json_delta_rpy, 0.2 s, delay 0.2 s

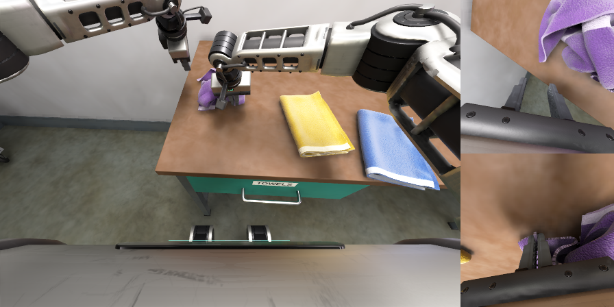R 554 -17 817, 37 -14 -92, 8 99 -11, 4. L 643 146 911, 50 5 -86, -85 -14 -50, 38. Base. Head 0 58. Camera 109 0 1179, 53 0 -85, 0 -100 0

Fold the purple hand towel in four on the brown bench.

{"right": {"grip": 0.06}, "left": {"position": {"x": 11.0, "y": -8.5, "z": -5.8}, "rotation": {"roll": 0.9, "pitch": -0.6, "yaw": 0.4}}}
